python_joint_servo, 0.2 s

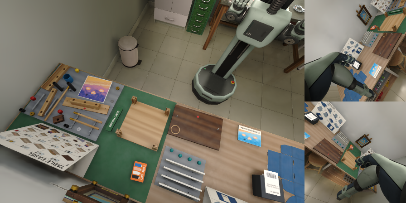R joints 153 -4 -1 17 19 -99 -16, 511 -185 578, 0 0 -100, 100 0 0, 81, tips 13 -10 103, 18 89 104, 3 90 105, -11 90 102. L joints 154 -3 1 26 17 -91 -14, 537 195 555, 0 0 -100, -100 0 0, 81, tips 13 10 103, 18 -89 104, 3 -89 105, -11 -90 102. Torso joints 645. Base. Camera 1314 -177 962, -37 -20 -91, -54 84 3
right.servo_j([2.672, -0.069, -0.024, 0.302, 0.328, -1.731, -0.272])
right.gripper.move(0.081)
right.move_thumb(0.013, -0.010, 0.103)
right.move_index(0.018, 0.089, 0.104)
right.move_middle(0.003, 0.090, 0.105)
right.move_ring(-0.011, 0.090, 0.102)
left.servo_j([2.686, -0.044, 0.014, 0.446, 0.293, -1.594, -0.248])
left.gripper.move(0.081)
left.move_thumb(0.013, 0.010, 0.103)
left.move_index(0.018, -0.089, 0.104)
left.move_middle(0.003, -0.089, 0.105)
left.move_ring(-0.011, -0.090, 0.102)
torso.move(0.645)
base.move(0.000, 0.000, 0.000)

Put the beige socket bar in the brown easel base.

right.servo_j([2.665, -0.064, -0.024, 0.295, 0.319, -1.732, -0.267])
left.servo_j([2.673, -0.046, 0.011, 0.425, 0.285, -1.603, -0.239])
base.move(0.003, -0.005, 0.002)
